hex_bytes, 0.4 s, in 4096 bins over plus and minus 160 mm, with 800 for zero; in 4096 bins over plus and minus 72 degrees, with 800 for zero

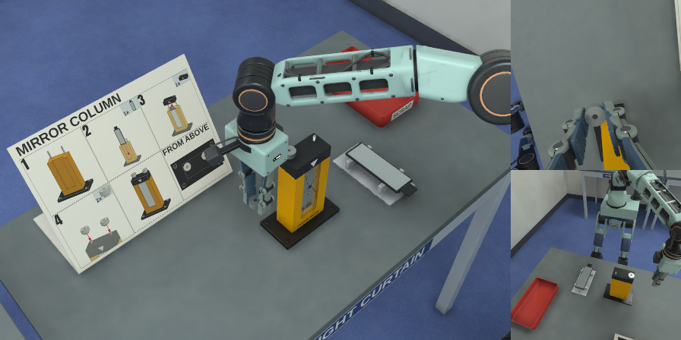R 1 922 735, 0 100 1, -71 0 70, 24. Base. Camera 1128, 0 75 66, 100 0 0

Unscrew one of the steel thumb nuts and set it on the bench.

8137FDCC6800803B51FFF800800800
